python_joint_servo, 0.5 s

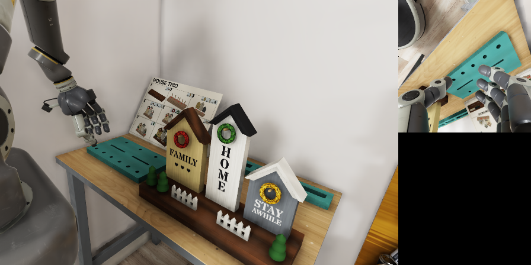R joints -52 38 12 103 -57 52 31, 421 445 134, 35 -12 -93, 63 77 13, 49, tips 0 -37 175, 30 36 178, 0 35 178, -30 35 178. Torso joints 801. Base. Camera 76 -340 492, 69 62 -38, 69 -72 8
arm.servo_j([-0.904, 0.662, 0.207, 1.802, -0.993, 0.901, 0.537])
arm.gripper.move(0.049)
arm.move_thumb(0.000, -0.037, 0.175)
arm.move_index(0.030, 0.036, 0.178)
arm.move_middle(0.000, 0.035, 0.178)
arm.move_ring(-0.030, 0.035, 0.178)
torso.move(0.801)
base.move(0.000, 0.000, 0.000)

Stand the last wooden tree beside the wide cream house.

finish()
